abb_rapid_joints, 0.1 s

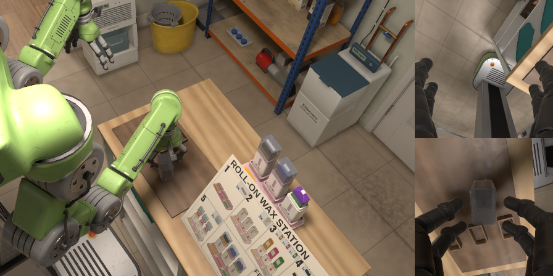R joints -20 -33 66 76 125 142 -16, 393 -84 102, 0 0 -100, -94 34 0, 51, tips 19 -33 147, 18 33 147, -18 33 147, -18 -33 147. L joints 26 -37 91 63 110 159 -161, 392 348 195, 0 0 -100, 42 -91 0, 126, tips 18 74 147, 18 -74 147, -18 -74 147, -18 74 147. Torso joints 819. Base. Camera 14 -590 1133, 42 38 -82, 77 -63 10
T_ROB_R: MoveAbsJ [-19.8,-32.9,66.5,76.2,124.8,141.8,-15.8], vmax, fine, tool0;
T_ROB_R: g_MoveTo 50.9;
T_ROB_R: Set_thumb [18.5,-33.4,146.7];
T_ROB_R: Set_index [18.4,33.4,146.8];
T_ROB_R: Set_middle [-18.4,33.1,146.7];
T_ROB_R: Set_ring [-18.4,-32.9,146.9];
T_ROB_L: MoveAbsJ [25.7,-36.9,90.8,63.1,110.0,159.3,-160.5], vmax, fine, tool0;
T_ROB_L: g_MoveTo 126.1;
T_ROB_L: Set_thumb [18.4,74.0,146.6];
T_ROB_L: Set_index [18.4,-74.1,146.5];
T_ROB_L: Set_middle [-18.4,-74.1,146.5];
T_ROB_L: Set_ring [-18.4,74.1,146.5];
Set_torso [819.2];
Set_base [0.0,0.0,0.0];

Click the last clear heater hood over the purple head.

T_ROB_R: MoveAbsJ [-19.8,-32.8,66.3,76.3,124.9,141.6,-15.7], vmax, fine, tool0;
T_ROB_R: g_MoveTo 51.3;
T_ROB_R: Set_thumb [18.5,-33.1,146.8];
T_ROB_R: Set_index [18.4,33.5,146.8];
T_ROB_R: Set_middle [-18.4,33.1,146.8];
T_ROB_R: Set_ring [-18.4,-33.1,146.9];
T_ROB_L: MoveAbsJ [25.7,-36.9,90.7,63.1,110.0,159.3,-160.5], vmax, fine, tool0;
Set_base [-0.1,-0.1,0.0];
